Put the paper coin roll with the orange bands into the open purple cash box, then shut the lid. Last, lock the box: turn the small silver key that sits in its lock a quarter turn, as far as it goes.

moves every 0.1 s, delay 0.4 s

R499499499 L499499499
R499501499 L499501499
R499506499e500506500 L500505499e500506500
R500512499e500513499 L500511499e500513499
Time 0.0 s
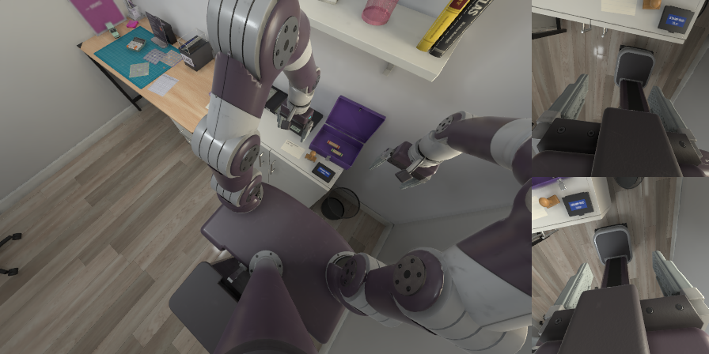C569 R596634302500600499579500439094e568534254 L523641350500600500579500438094e495535310

R500517499e500518499 L499517499e499518499
R499521499e500520500 L499522499e501521501
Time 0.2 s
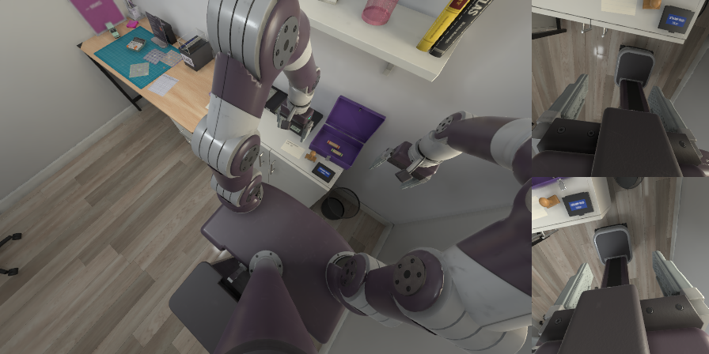C569 R595634302500600499579500439094e568534254 L523642350500600500579500438094e495535310

R499525499e501522502 L500526499e502523503
R499523499e501522501 L500523499e501522501
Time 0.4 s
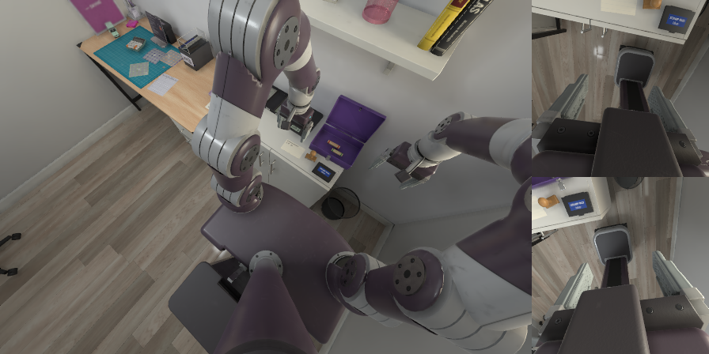C569 R595634302500600499579500439094e568534254 L523642350500600500579500438094e495534310

R500521499e500521500 L499520499e500521500
R500520499e500521500 L499520498e500520500
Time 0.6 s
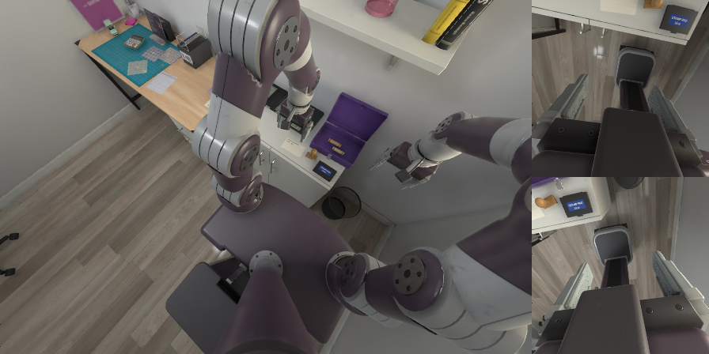C569 R596634302500600499579500439094e568533254 L523642350500600500579500438094e495534310

R499519499e500520500 L499520499e500520500
R499518499e499519499 L500518499e499520499
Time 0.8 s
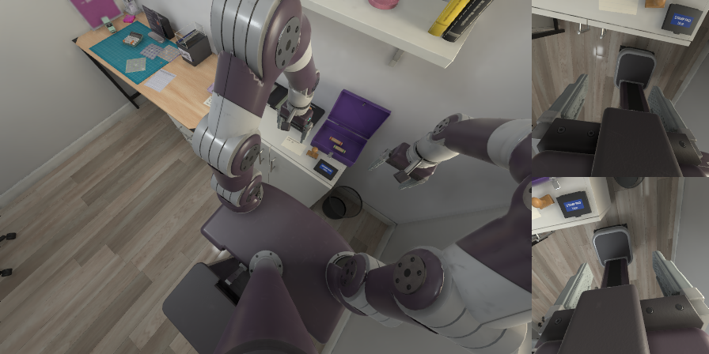C569 R595636302500600499579500439094e569534255 L523643350500600500579500438094e496534311

R499518499e499520499 L500518499e499519499
R500520499e500521500 L499520499e500520500
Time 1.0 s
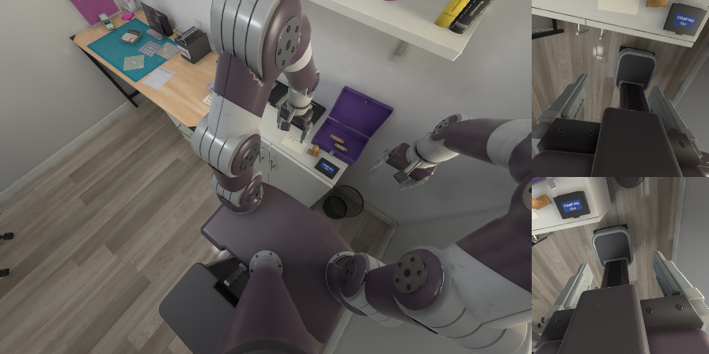C569 R595636302500600499579500439094e569534255 L523643350500600500579500438094e496534310

R500520499e500521500 L499520499e500521500
R499520499e500520500 L500520499e500521500
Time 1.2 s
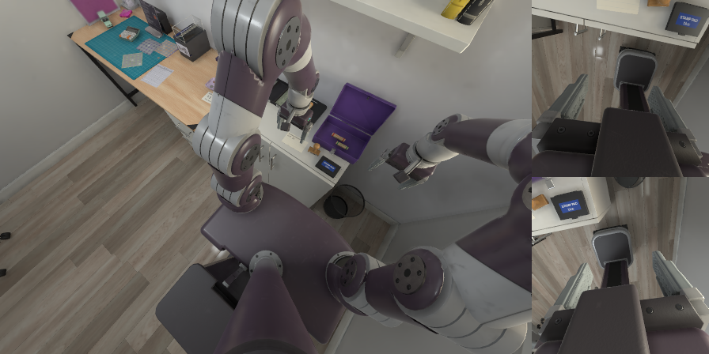C569 R595636302500600499579500439094e569534255 L523643350500600500579500438094e496534311

R499519499e500520500 L500519499e500520500
R500519499e500520500 L499519499e500520500
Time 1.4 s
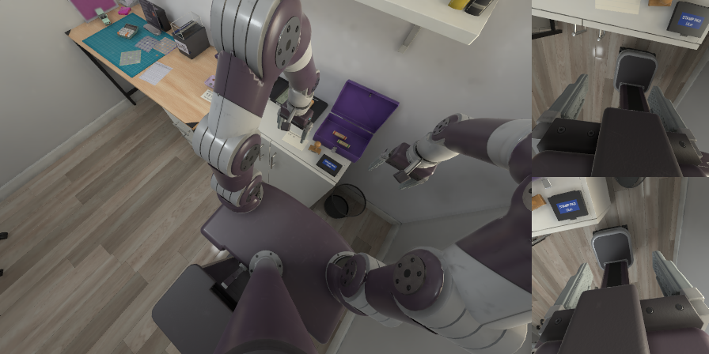C569 R595635302500600499579500439094e569534255 L523643350500600500579500438094e496534311

R500519499e500520499 L499518499e499520499
R499517499e499520498 L499516499e498520498
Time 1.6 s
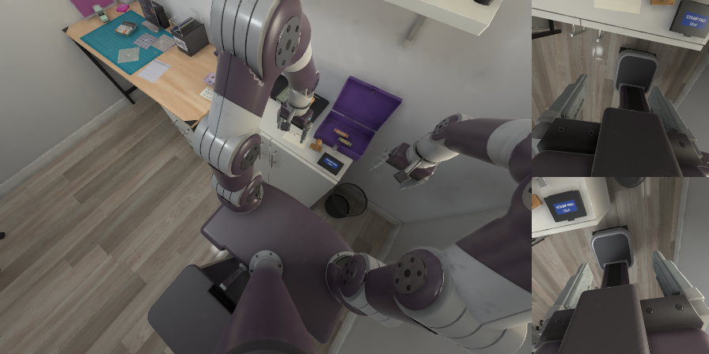C569 R596636302500600499579500439094e569534255 L523643350500600500579500438094e496534311

R499512499e498518496 L499512499e497517496
R499506498e499511497 L500507499e498511498
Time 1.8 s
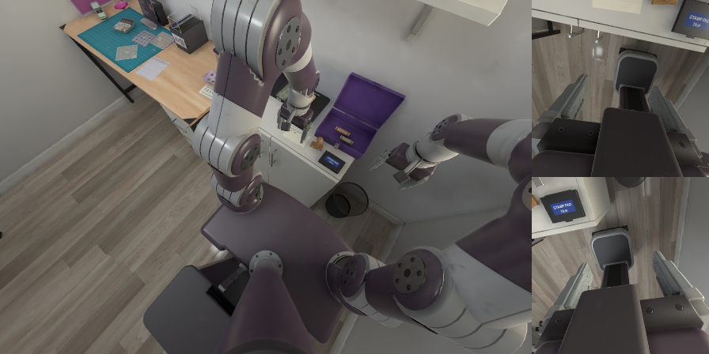C569 R595636302500600499579500439094e569534255 L523643350500600500579500438094e496534311

L500502499
R500500499
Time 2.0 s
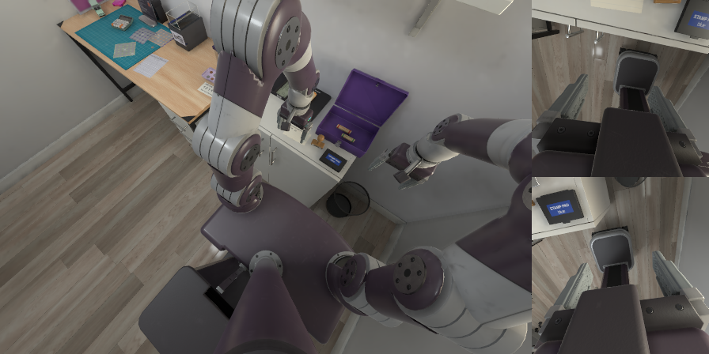C569 R596635302500600499579500439094e569534255 L523643350500600500579500438094e496534310

hold
hold
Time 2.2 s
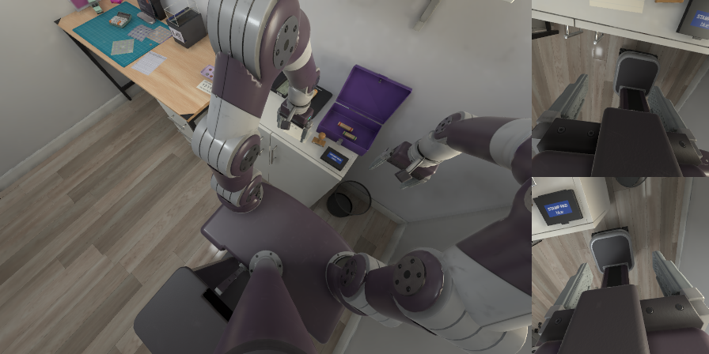C569 R595633302500600499579500439094e568534254 L523641350500600500579500438094e495535309

hold
L505504512503500498497
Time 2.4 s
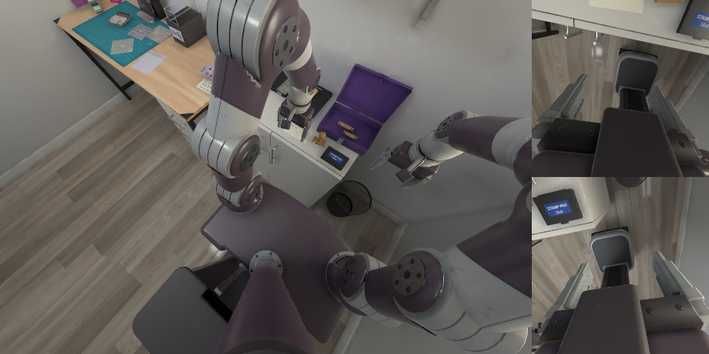C569 R595633302500600499579500439094e568534254 L523641350500600500579500438094e495535309

L511508527505500496492
L515512537507500494500
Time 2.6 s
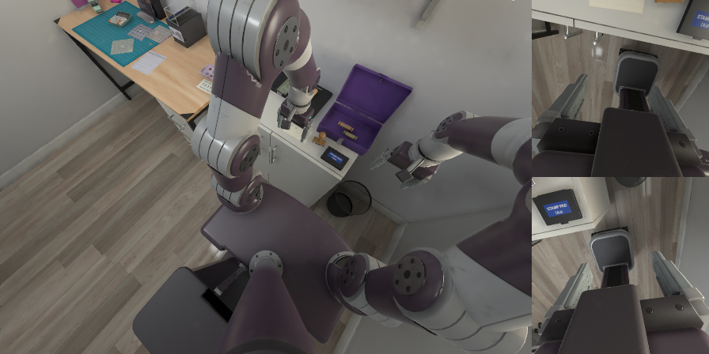C569 R596634302500600499579500439094e568534254 L523641350500600500579500438094e495535309

L517514543509500493495
L518514546509500493500
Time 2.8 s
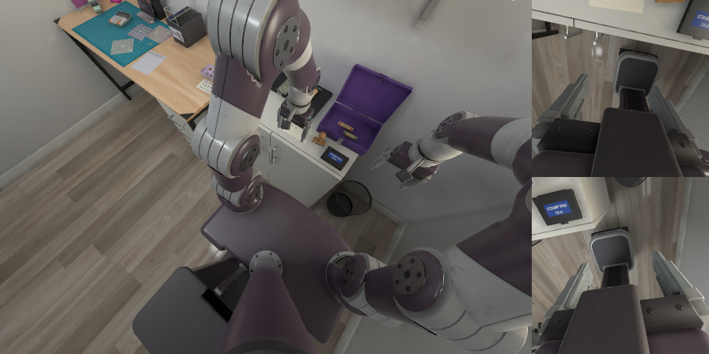C569 R596634302500600499579500439094e568534254 L524641351501600501579500438093e495535310

L519513546509500493496
L519513546510500493500
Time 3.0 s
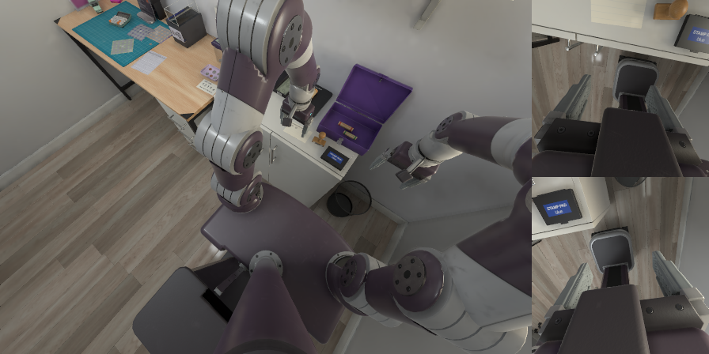C569 R596634302500600499579500439094e568534254 L527644358504600505579500438086e497536313

L519513546510500493495
L518513546510500492500
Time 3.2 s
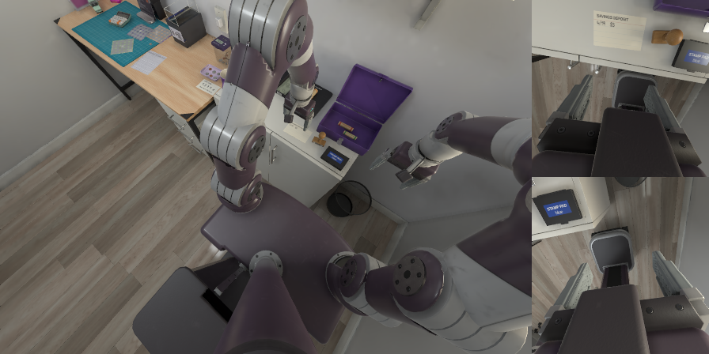C569 R596634302500600499579500439094e568534254 L530647368509599511579500438081e499539319

L518513546510500492495
L518513546510499493500
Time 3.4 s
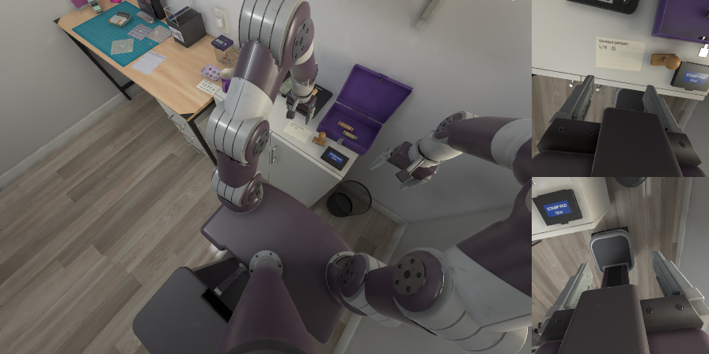C569 R596634302500600499579500439094e568534254 L534650378514598517579499438077e502543325

L518512545509499494496
L518512544508500494500
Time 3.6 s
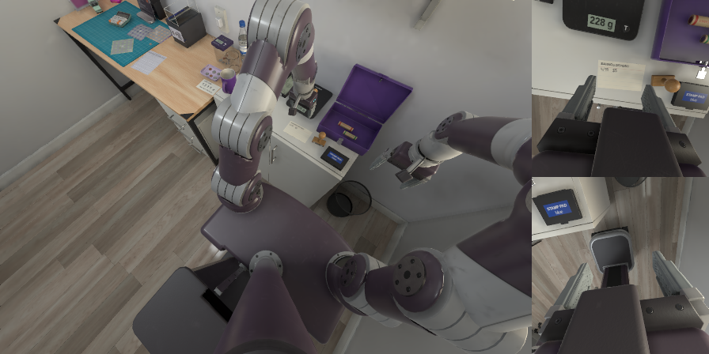C569 R595634302500600499579500439094e568534254 L539653388519595523579500438072e504548330

L519513545507500495495
L518513544
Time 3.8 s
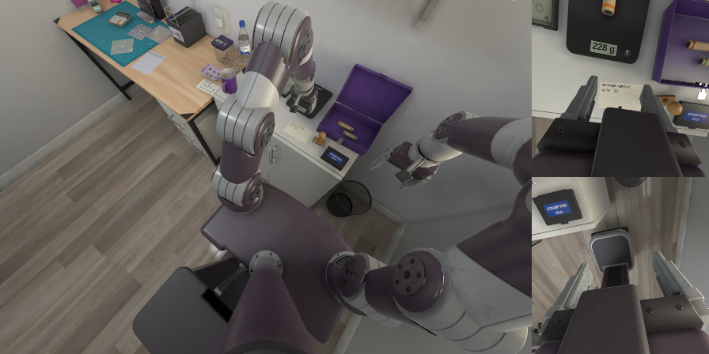C569 R595634301500600499579500439094e568534254 L543657398524592530579500438067e505553336

L516512541502500498500
L513509533
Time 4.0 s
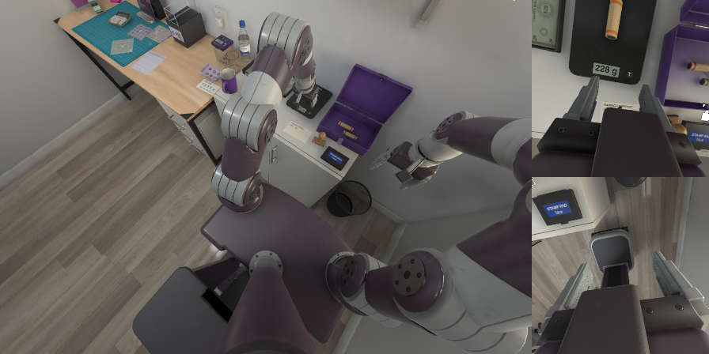C569 R595634301500600499579500439094e568534254 L547660411528589536579500439063e508563344

L509506522
L504502511
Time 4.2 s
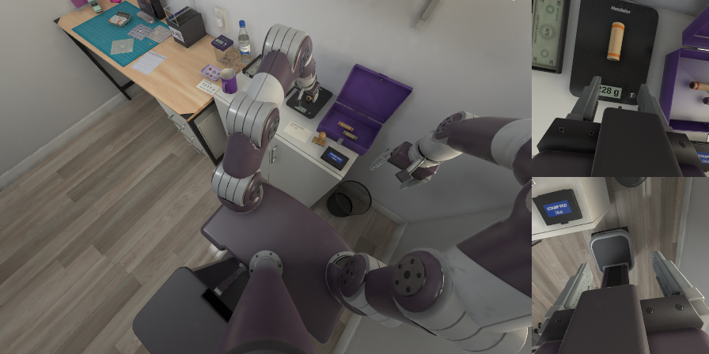C569 R595634301500600499579500439094e568534254 L550663418530587538579500438058e509567346

L501499502501500500497
L500498499501500500497
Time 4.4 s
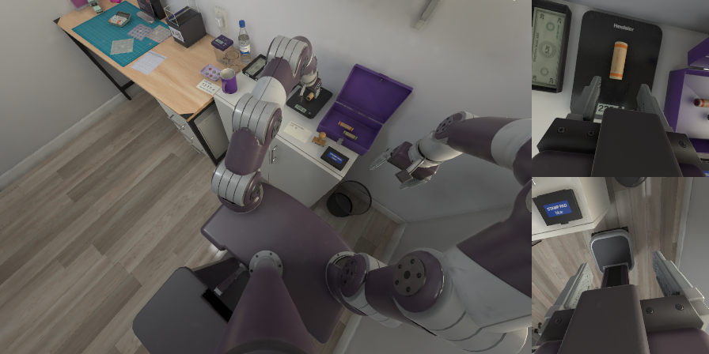C569 R595634301500600499579500439094e568534253 L553666427531587538579499438058e510575351

hold
hold
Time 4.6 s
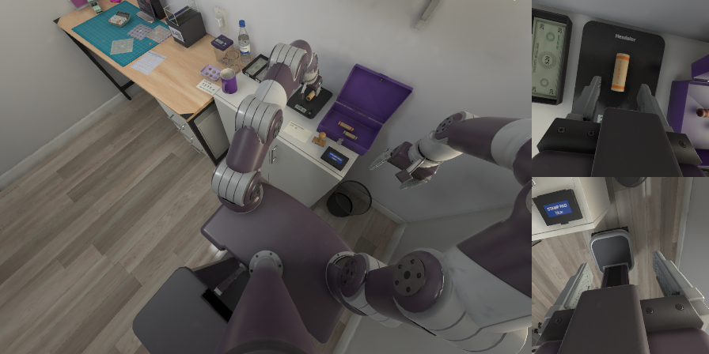C569 R595634301500600499579500439094e568534253 L555667431531587538579499438058e511580354

hold
hold
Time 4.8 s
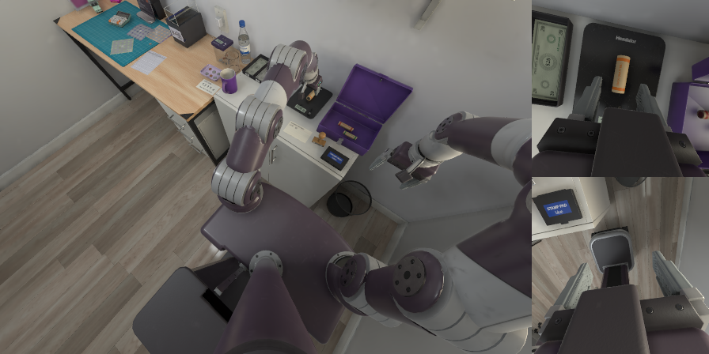C569 R595634301500600499579500439094e568534253 L555667431531587539579500438055e512581355

hold
L500498498
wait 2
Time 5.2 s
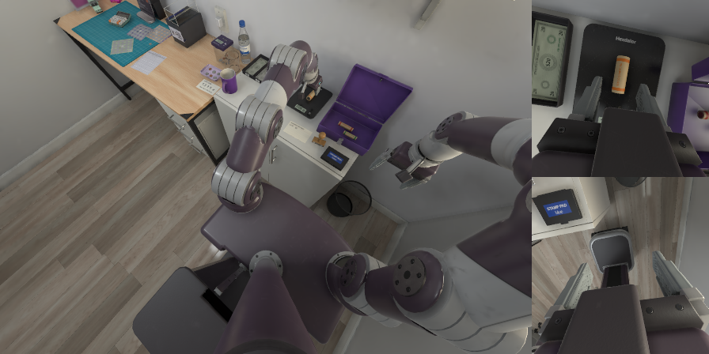C569 R595634301500600499579500439094e568534253 L555667431531587539579500438055e512581355

hold
L503508502500500500495
L506517505
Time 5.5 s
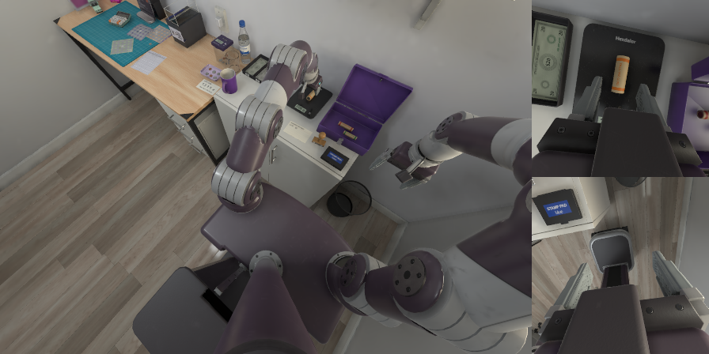C569 R595634301500600499579500439094e568534253 L555667431531587539579500438055e512581354

L506520506501500500495
L506517506501500500495
L505514506500500500495
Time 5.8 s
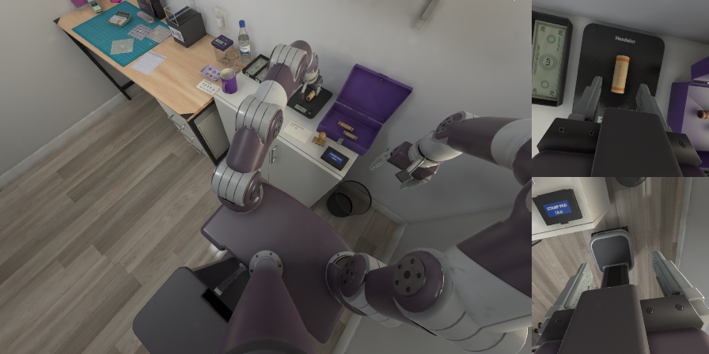C569 R595634301500600499579500439094e568534253 L555667431531587539579500438055e512581354

L504511505501500500497
L502506502
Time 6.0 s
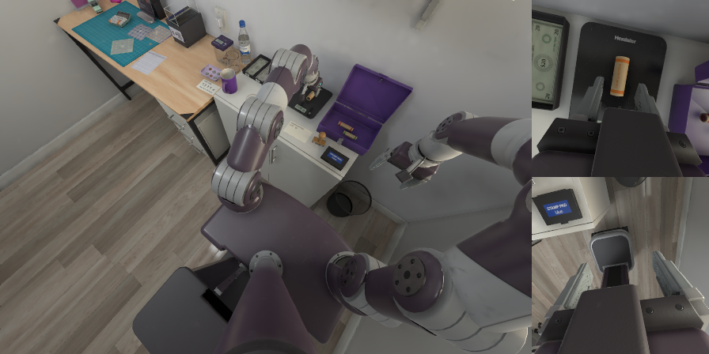C569 R595634301500600499579500439094e568534254 L557671432531587539579500438050e513586356

L501501500
hold
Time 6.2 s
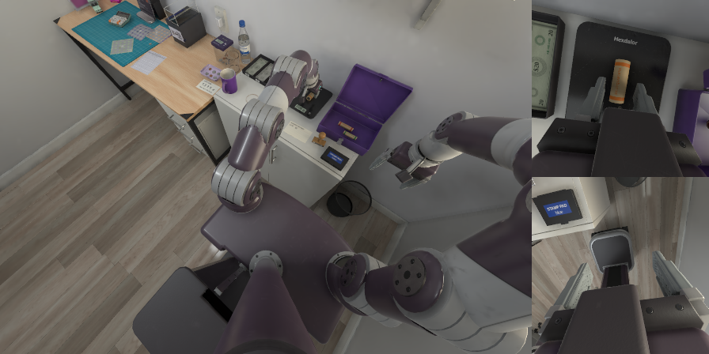C569 R595634301500600499579500439094e568534253 L558676434531587539579500438043e514593357

L500499498500500500495
hold
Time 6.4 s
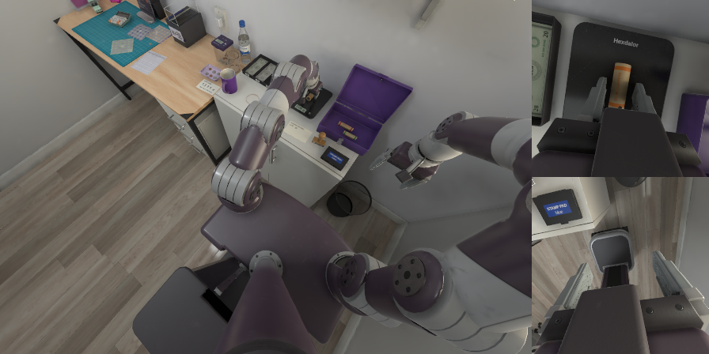C569 R595634301500600499579500439094e568534253 L559678435530587539579500438042e514595358

L499499499500500500495
hold
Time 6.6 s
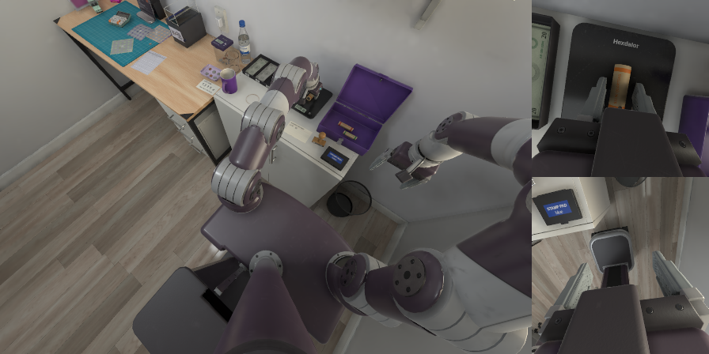C569 R595634301500600499579500439094e568534253 L559679436530586540579501438042e514595358

L500498499500500500495
hold
